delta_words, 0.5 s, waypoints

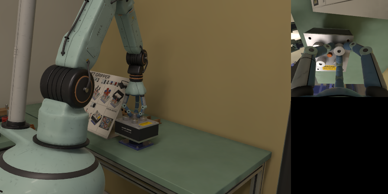R -31 347 1220, 1 100 1, 94 -1 34, 27, tips 0 -22 147, 18 10 147, -20 11 146. Base. Camera 472, 1 22 98, 100 -5 0

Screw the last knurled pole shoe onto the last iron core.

R right 1 up 3 near 1 ccw 54 tipright 1 open 3t500499499i500502500m499501500 B500500500
